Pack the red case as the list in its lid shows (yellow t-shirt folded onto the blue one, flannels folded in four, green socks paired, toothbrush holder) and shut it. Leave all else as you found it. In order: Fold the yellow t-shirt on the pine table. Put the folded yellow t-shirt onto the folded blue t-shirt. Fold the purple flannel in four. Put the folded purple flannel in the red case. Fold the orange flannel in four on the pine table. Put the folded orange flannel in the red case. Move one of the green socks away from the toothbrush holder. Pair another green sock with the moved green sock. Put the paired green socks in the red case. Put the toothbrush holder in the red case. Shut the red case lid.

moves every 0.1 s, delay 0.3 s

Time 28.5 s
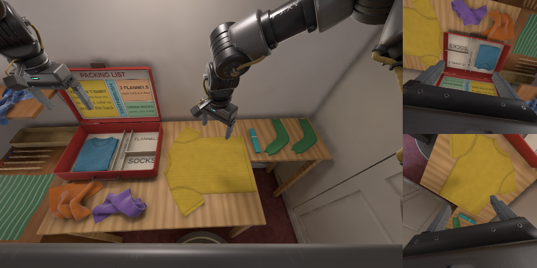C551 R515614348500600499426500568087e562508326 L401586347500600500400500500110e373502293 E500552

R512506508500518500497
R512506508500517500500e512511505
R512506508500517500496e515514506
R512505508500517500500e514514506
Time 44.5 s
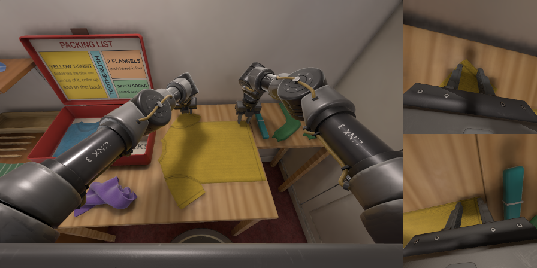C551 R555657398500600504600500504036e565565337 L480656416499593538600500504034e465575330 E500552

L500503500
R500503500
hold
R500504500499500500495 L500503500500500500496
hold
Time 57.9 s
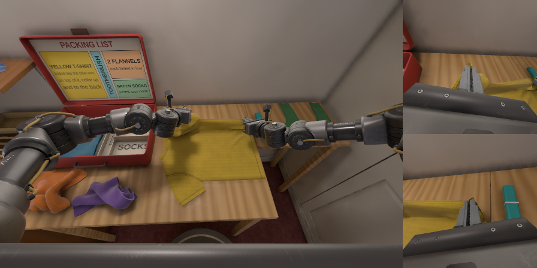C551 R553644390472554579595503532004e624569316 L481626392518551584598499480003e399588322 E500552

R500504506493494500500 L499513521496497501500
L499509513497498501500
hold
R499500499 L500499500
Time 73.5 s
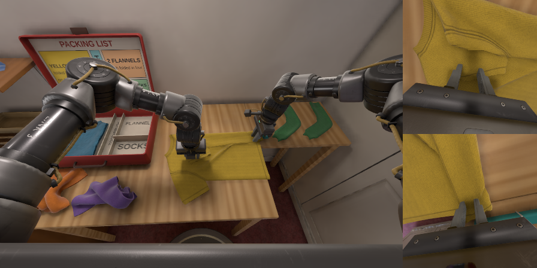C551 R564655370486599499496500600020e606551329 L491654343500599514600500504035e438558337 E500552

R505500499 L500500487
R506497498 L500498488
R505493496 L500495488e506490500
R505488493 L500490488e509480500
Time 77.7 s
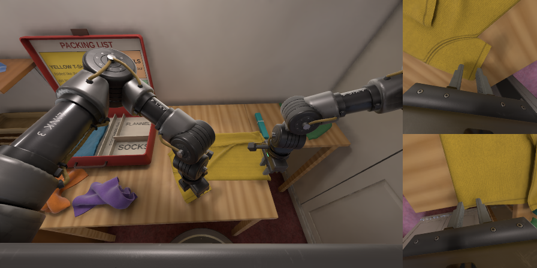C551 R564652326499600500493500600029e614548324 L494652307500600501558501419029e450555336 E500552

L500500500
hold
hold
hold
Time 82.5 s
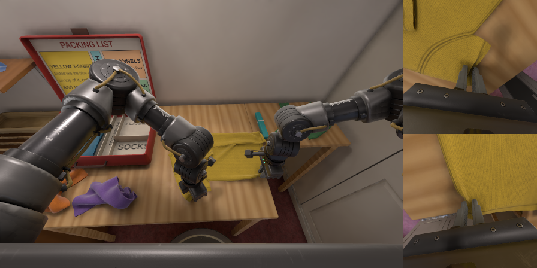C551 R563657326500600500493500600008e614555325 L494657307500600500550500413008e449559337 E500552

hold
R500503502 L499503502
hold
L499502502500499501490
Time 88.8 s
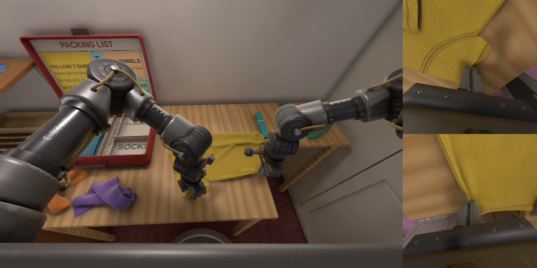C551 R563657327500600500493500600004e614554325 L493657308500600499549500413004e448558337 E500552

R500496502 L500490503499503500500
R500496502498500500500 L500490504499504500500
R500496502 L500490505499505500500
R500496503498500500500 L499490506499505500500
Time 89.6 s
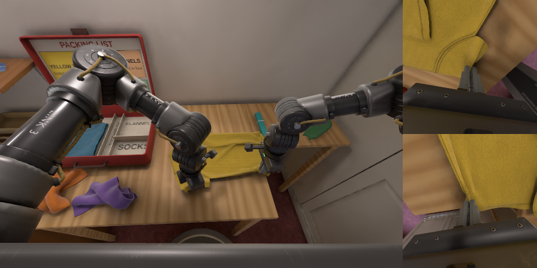C551 R563654328500600494493506600004e613552325 L493649311499600497539497408004e444551337 E500552

R499496504497501500500 L499490512499506500500
R499496505497501500500 L499490513498506500500
R500496506497500500500 L500490514499506500500
R500497506497500500500 L500491516499506499500
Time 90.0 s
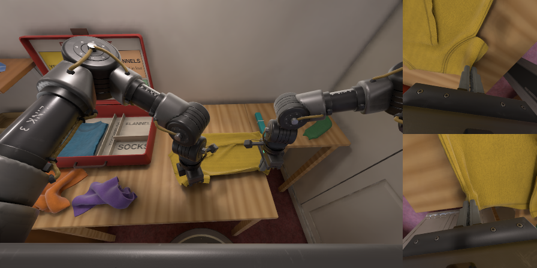C551 R563652330501600490493510599004e612550326 L492644315499600495532496405004e442547337 E500552

R500497506498500500500 L499491517499506499500
R500497507497500500500 L499492518498506500500
R499497508497500500500 L499493519498507500500
R500497509497500500500 L499494521499508500500
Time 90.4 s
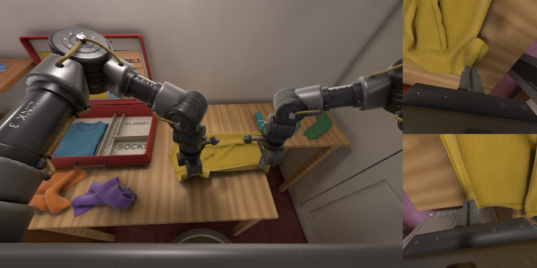C551 R563651332501599486494514599004e611549326 L492640321499600493523494403004e439543337 E500552

R500498508497501500500 L499494522499507500500
R500498508497501499500 L499495522499507500500
R499499508496500499500 L499497522499507500500
R499500508496500500500 L499499521499507500500
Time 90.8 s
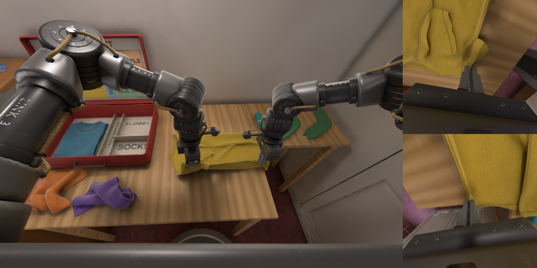C551 R563650336501598482494518598004e609549327 L492637330498600491513492401004e438540336 E500552

R500501508497500500500 L499501521498507500500
R501501508497500500500 L500502521498508500500
R500500507497500500500 L500503521499508500500e510497499
R500501507497500500500 L499503520499507500500
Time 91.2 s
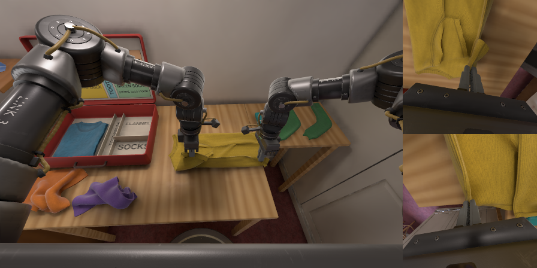C551 R562649339501597476495524597004e606549329 L491636339497599489503489401004e440539336 E500552

R500501506497500499500 L499503518499507500500
R499501506497500499500 L499505517499507500500
R499502506497501500500 L499507517499507500500
R500503505496501500500 L499509516499507500500
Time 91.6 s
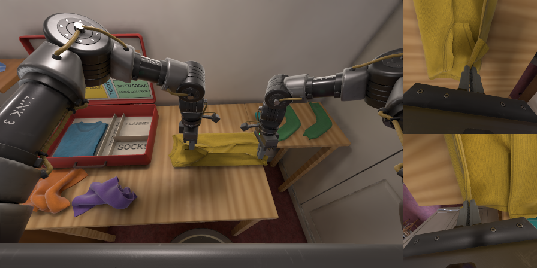C551 R562650342501596472495528596004e602550330 L491637347496599487493487401004e444539336 E500552

R500503505496500500500 L500510514498507500500
R500503504497500500500 L500511512498507500500
R500504503497500500500 L499511510499507500500
R500504502497500500500 L499511508499507500500
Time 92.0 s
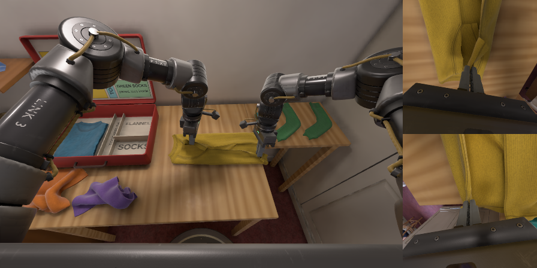C551 R562651345501594467496533594004e598551332 L491641354495599485482485403004e449542336 E500552

R500503501497500499500 L500510505499506500500
R500503501 L500510504499506500500
R500503501498500500500 L500510503499506500500
R500503500497500500500 L499510503499506500500e505512501
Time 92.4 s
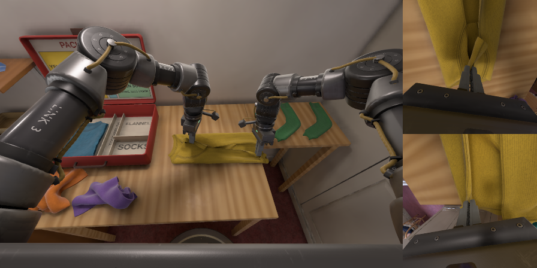C551 R562652346501593463496537593004e595553333 L491645358493598483473482405004e454545335 E500552

R500503500 L500510503499505500500e504515501
R500504500498500500500 L500511502499505500500e505515499
R500503500498501500500 L500510501499505500500e506511498
L500505500e503506499
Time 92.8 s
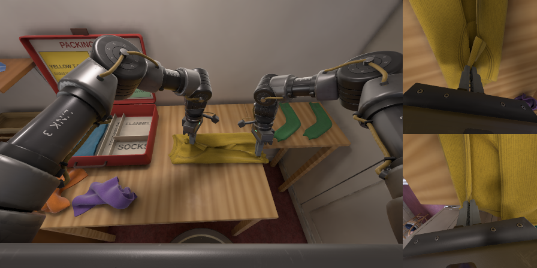C551 R562654346502591459496541591004e592554334 L490650360492598483465481408004e456550335 E500552

R500501500499500500500
hold
hold
L500500500500501500500
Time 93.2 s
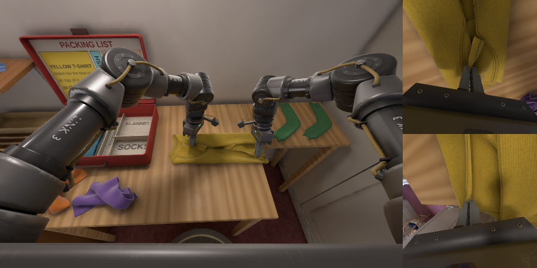C551 R562655346501591458497542590004e590556334 L491653360491598482461480410004e457554335 E500552

L500500500
hold
R500500500501500500505 L500500500500500500510
R500500501506500500500 L500501501502500499504
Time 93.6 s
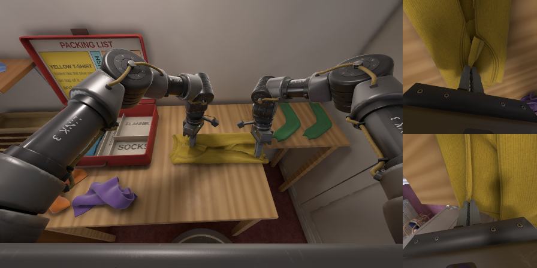C551 R562655346501590457496543590004e590556334 L491653360491598482460480411004e458553335 E500552

R500500503511500500509 L501502503504500498509
R500500504515500500500 L501502503505501497500
R500500504516500500506 L502501503505501497514
R500500503516500501500 L501501503506501497500
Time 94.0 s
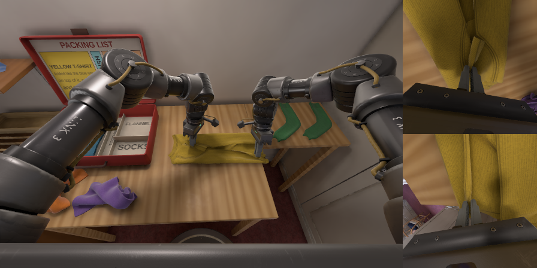C551 R562655346501593462496538592013e595554333 L490654360492598484460482410013e456553335 E500552

R500500503515500501500 L502501503506501497500
R500500503513500501500 L501500502
R500500503511500500500 L502499502501500499500
R500501503507500500500 L502500503501500499500
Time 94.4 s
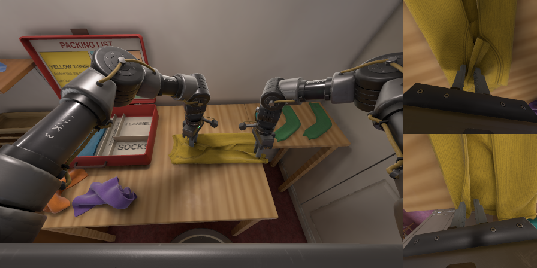C551 R562655348501599484496516599020e604552330 L491654362495600492458490410020e451552336 E500552

R500501504 L502500504
R500500506 L502500505
R499500507501500500500 L503500507501500499500
R499500508 L504500507
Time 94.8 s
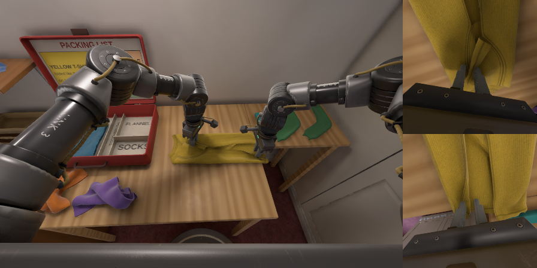C551 R562655350501600497496503600020e607552328 L492654363497600494458494410020e450552336 E500552

R500500508 L504500508502501499500
R500500509 L505500509
R500500509501500500500 L504500510
R500500509 L505500509501500500500
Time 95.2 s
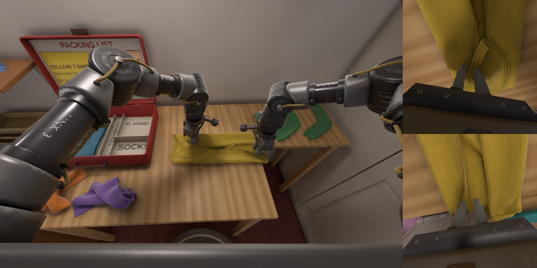C551 R562655353501600498496502600020e606552329 L493654366498600495457495410020e452553336 E500552

R500500509 L505501509502500499500
R500500509501500500500 L504501509
R500500508 L503500509501500499500
R500500507 L504500507502501500500
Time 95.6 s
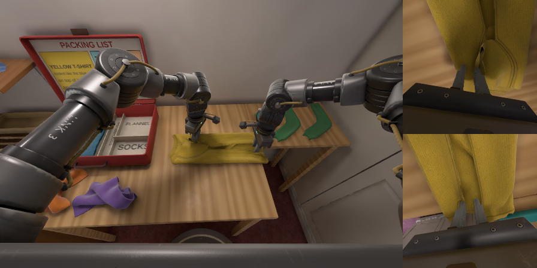C551 R562655356501600499496501600020e604552329 L495654370499600497457497410020e456554335 E500552

R500500506501500500500 L504499507502501500500
R499497505 L503497506
R499493504 L502494506
R499488504 L503490505e503500498
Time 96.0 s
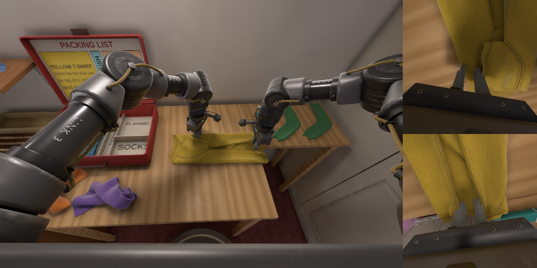C551 R562656360500600500496501600020e603552330 L497654373500600499456499410020e458555334 E500552

R500484503e501486501 L503487505e502498499
R500481502 L502484504
R500480502 L502482504
R500487501 L501488502
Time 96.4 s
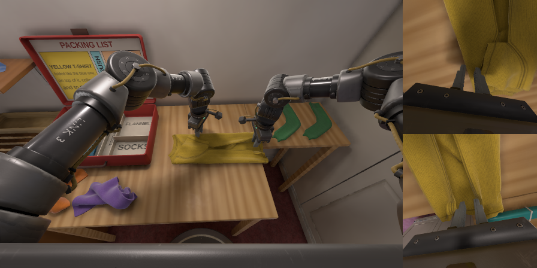C551 R562652362500600500496500600020e603549330 L498651375500600500456500410020e460554334 E500552

hold
R500500500
hold
R500500500500501500504 L500500499500500500504
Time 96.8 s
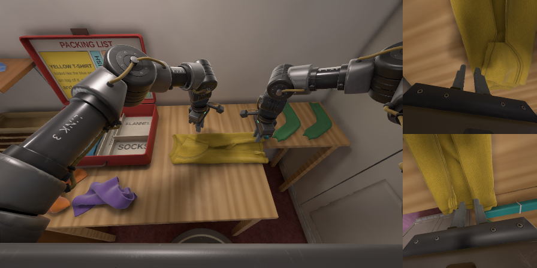C551 R562645362500600500496500600020e603545330 L499645377500600500456500410020e460551334 E500552

R499499499500507500500 L498499497500499500500
R499499499500515500508 L495498496500497500510
R498499499500519500500 L493498496500496500500
R498498500500520500503 L493499496500497500505
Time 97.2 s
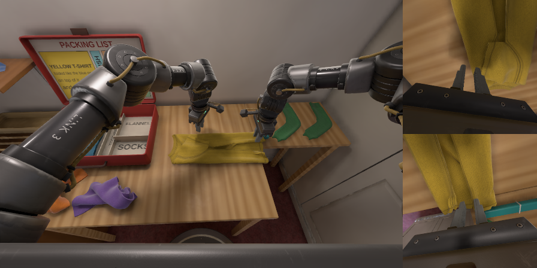C551 R562645362500600500498500600020e603545329 L499646377500600500456500410024e460551334 E500552

R499498500500520500500 L494499495500497499500
R499499500500519500504 L494498495500497499505
R499499499500519500500 L493498495500496500500
R499499499500519500504 L494499495500496500505
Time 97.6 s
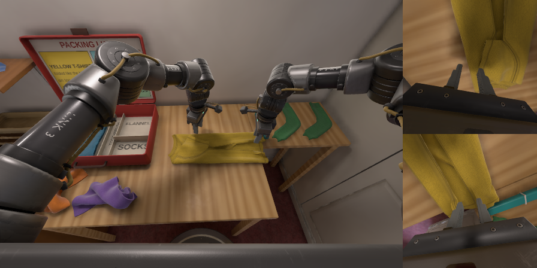C551 R562645362501600500524500597031e604547329 L496645375500600500460500408035e455550335 E500552

R499499499500520500500 L494499495500497500500
R499500499500520500503 L494499495500497500505
R499499499500520500500 L494499495500497500500
R499499499500519500504 L494500496500496500505
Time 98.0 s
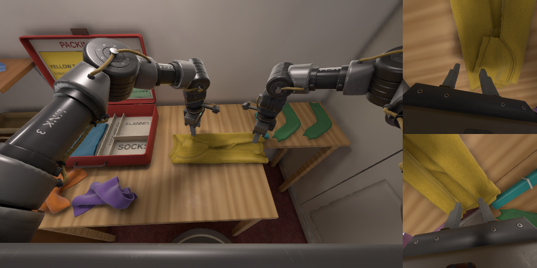C551 R561644362500600500550500586039e604548329 L494645373501600500465500406045e450549336 E500552

R499499499500519500500 L495500495500496500500
R498500499500519500504 L495500495500497500505
R498500500500519500500 L494499496500497500500
R499500500500520500503 L494499495499497500505
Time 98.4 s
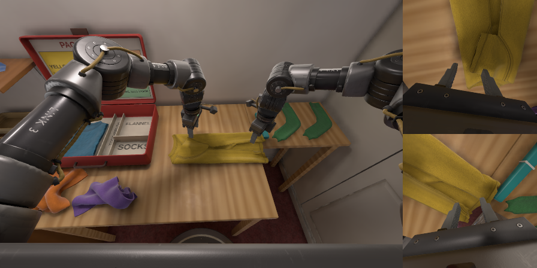C551 R561644362500600500573500568046e605550329 L491644371501600500470501405055e446548337 E500552

R499499500500520500500e500500500 L494500495499496500500
R499500499500519500504 L495500495500496500505
R499500499500519500500 L495500496500497500500
R499499499500520500503e500493501 L495499495500497500503
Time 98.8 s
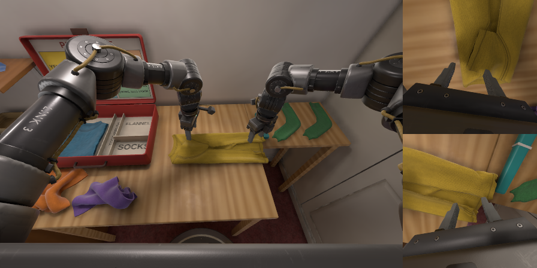C551 R560644362500600500589500545053e605551329 L489644369500600500475500403065e443548337 E500552

R499500499500520500500 L495500495500497500500
R498499500500519500505 L495500495500497500503
R499501499500519500500 L495502494500497500500
R499500500500519500504 L495501494500497500503
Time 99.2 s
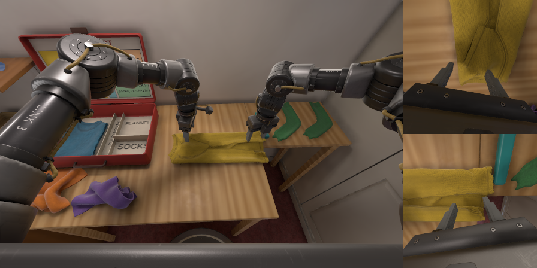C551 R560644361500600500598500518060e604550329 L487644367500600500480500402073e440548337 E500552

R499501499500519500500 L495501494500497500500
R499500498500519500504 L495500494500497500503
R499501498500520500500 L495501494500497500500
R499501499500520500504e497491501 L495501494500497500503
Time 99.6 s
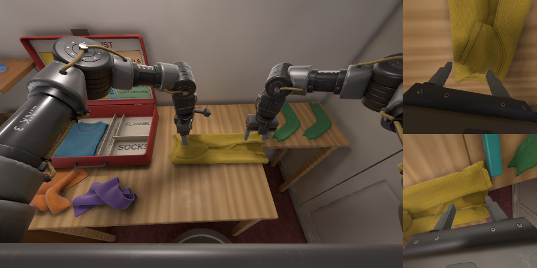C551 R559645361500600500599500490069e605552329 L485645365500600500484500401079e436548337 E500552

R499502500500519500500 L494502494500497500500
R498500500500519500504 L494502494500497500504
R499502499500519500500 L494502494499497500500
R500502499500520500504 L495502494499497500503
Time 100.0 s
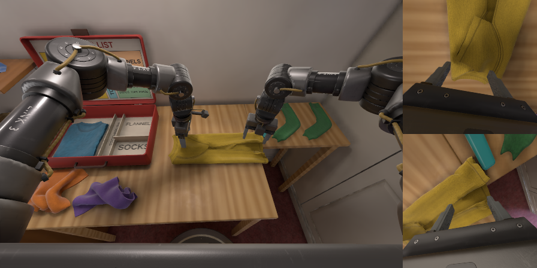C551 R559645361500600500592500462077e604551329 L483646362500600500488501401085e433549337 E500552

R499503499500520500500 L496503494500497500500
R498503499500519500504 L496503495500497500503
R498503499500519500500 L496502495500497500500
R499503499500519500504 L496502496500497500503
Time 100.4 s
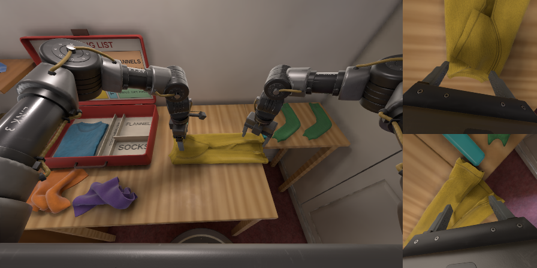C551 R558646360499600500578500437085e605553329 L480647360501600500493500400092e430550337 E500552

R500503499500519500500 L497503496500497500500
R499503499500519500504 L497503496500497500503
R499503500500520500500 L498503497500497500500
R499504499500520500504e498499502 L498503498500497500504
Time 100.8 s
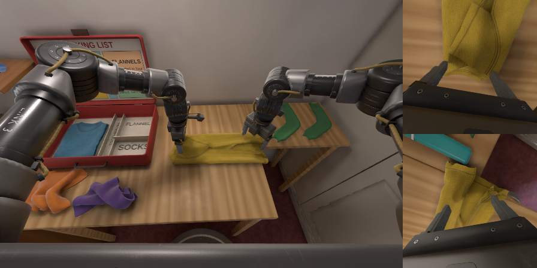C551 R558648360500600500558500418093e605556329 L479648358501600500497500400098e428551337 E500552

R500504499500519500500e498498502 L499503498500497500500
R499504500500519500505 L499503498500497500500
R500504500500519500500 L500504499
R500506499500519500500 L500506500
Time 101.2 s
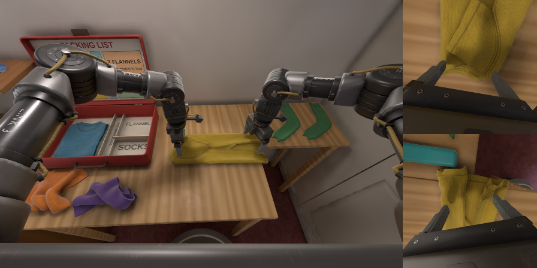C551 R558648360500600500532500405101e604555329 L478648357500600500502500400105e427551337 E500552

R500506500500512500500 L500507500
R500507500 L500508500
R500509500 L500508500
R500510500500500500500 L500507500
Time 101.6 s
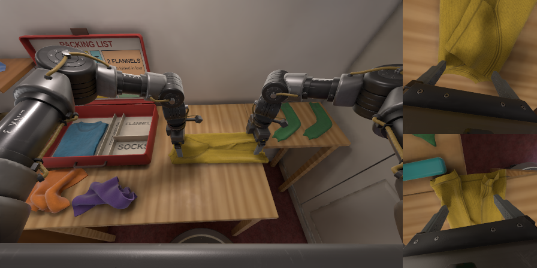C551 R558650360500600500505500400106e604558329 L478650357500600500504500400105e427553337 E500552

R500508499 L500505500
hold
hold
R500499500 L500500499
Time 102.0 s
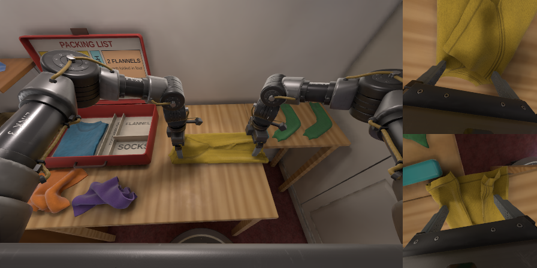C551 R558654360500600500504500400106e604561329 L478654357500600500504500400105e428555337 E500552

hold
hold
hold
R500501500 L500501500
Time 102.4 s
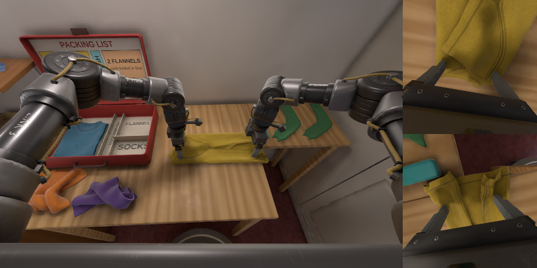C551 R558655360500600500504500400106e604561329 L478654357500600500504500400105e428555337 E500552

R500502500 L499502500
R500502500 L499503500
R500502500 L500503500
R500502500 L500503500
R500502500 L500503500
R500502500 L500503500
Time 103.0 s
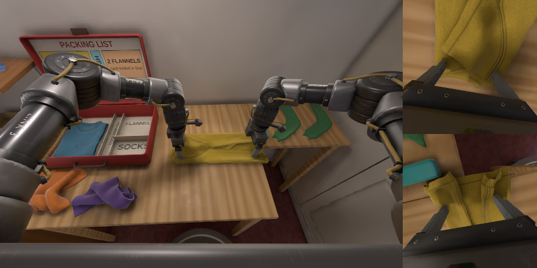C551 R558655360500600500504500400106e604561329 L478655357500600500504500400105e428556337 E500552

R500502500
hold
hold
hold
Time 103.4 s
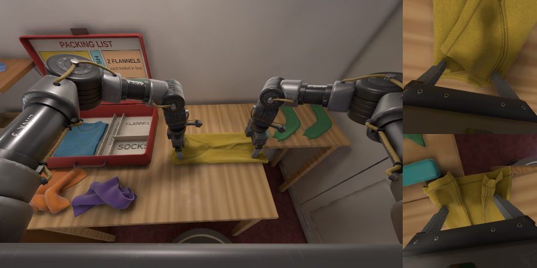C551 R558656360500600500504500400106e604562329 L478656357500600500504500400105e428557337 E500552

hold
R500501500 L500501500
hold
L500501500
L500501500
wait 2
R499501500
R499501500499499500500 L499501499500498500500
R498501500499498500500 L497501498500497500500
R496501499500497500500 L495501496500497500500
R494501499500496500500 L494501494500497500500
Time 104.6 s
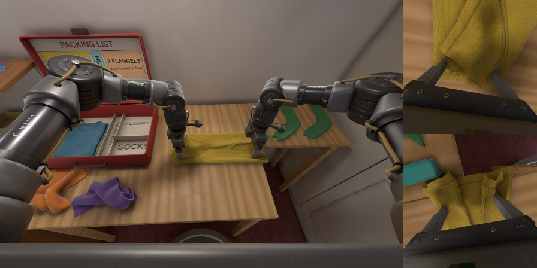C551 R558656360500600500504500400106e603562329 L478656357500600500505500400105e428557337 E500552

R492501499499496500500 L492501491500497501500
R491501499499497500500 L491501490500496501500
R490501499500497500500 L490501489500497500500
R490501499500496500500 L490501488499497500500
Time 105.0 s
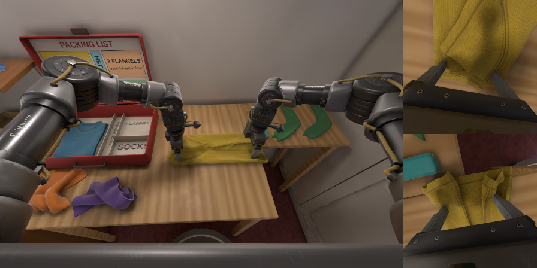C551 R556656360500600500509500400106e602562330 L475657354500600500509500400105e425557337 E500552

R490501499499496500500 L491501487499497500500
R490501499499497500500 L493501487500496500500
R490501499499497500500 L494501488500496500500
R491501499500496500500 L496501488500497500500
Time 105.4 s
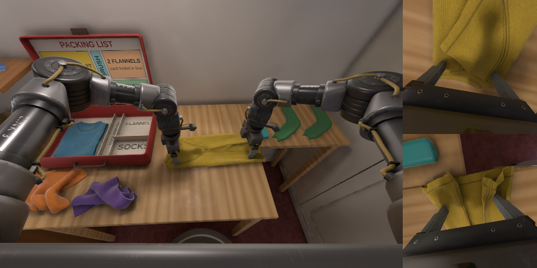C551 R552656359500600500513500401106e599562331 L472657349500600500514500401105e420558336 E500552

R492501499500495500500 L498501488500496500500
R493501500499494500500 L499501488499494500500
R493501502499493500500 L500501489499493500500
R493501503499493500500 L500501489500493500500
